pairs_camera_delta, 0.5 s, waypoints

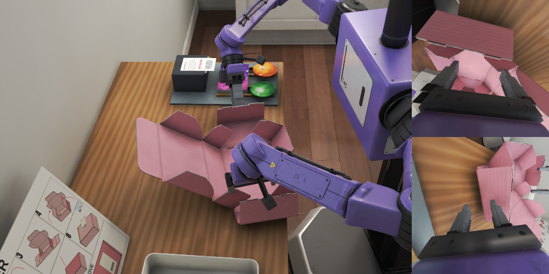R 99 -96 1432, 11 99 -5, 7 -6 -100, 46. L 113 114 1147, 7 36 93, -98 20 0, 94. Base. Camera 980, -7 -73 -68

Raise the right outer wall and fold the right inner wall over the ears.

R: position x=+1 y=+0 z=-1 rotation rx=+0.1 ry=+0.0 rz=-0.1 | L: position x=+28 y=+4 z=+9 rotation rx=+0.2 ry=+1.0 rz=-0.7 | base forward=+0 left=+0 turn_left=+0.0
